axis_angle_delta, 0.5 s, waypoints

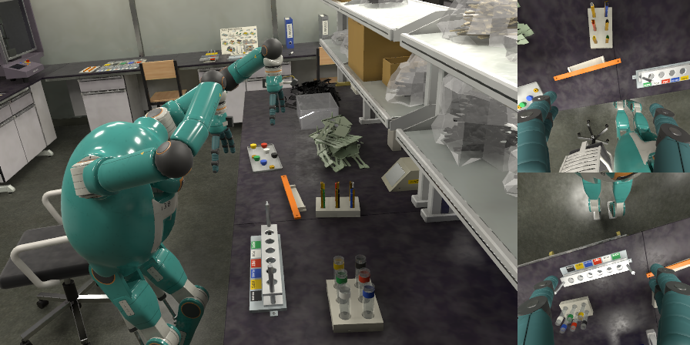R 369 -39 1171, 0 0 -100, 0 100 0, 126, tips 0 -75 146, 12 74 147, -12 74 147. L 478 289 1202, 0 -1 -100, 0 -100 1, 126, tips 0 75 145, 12 -74 147, -12 -74 147. Base. Camera 807 -1261 1702, -24 88 -42, 97 22 -8

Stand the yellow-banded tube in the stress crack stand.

right position: 0.1 -0.1 0.0; rotation: 0.78 0.63 -0.02 0.1
left position: 0.1 -0.1 0.0; rotation: 0.66 0.75 -0.04 0.1
base: 7.6 -7.5 4.3
